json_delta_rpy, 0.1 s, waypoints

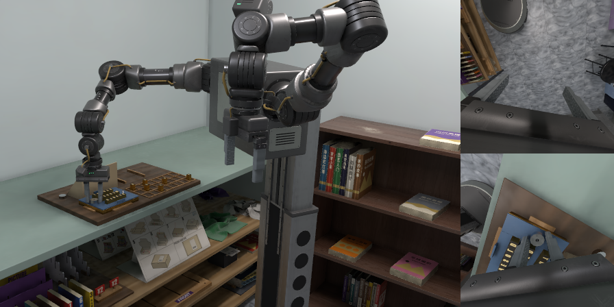R 520 -315 55, 0 0 -100, 91 -41 0, 33. L 383 505 420, 0 0 -100, 0 100 0, 110. Base. Camera 888 1362 762, -46 -84 -30, -88 47 4

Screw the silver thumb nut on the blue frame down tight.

{"right": {"position": {"x": 0.0, "y": 0.5, "z": 0.3}, "rotation": {"roll": 0.2, "pitch": 0.0, "yaw": -11.2}, "grip": 0.22}, "left": {"position": {"x": 0.0, "y": -0.6, "z": 0.0}}}
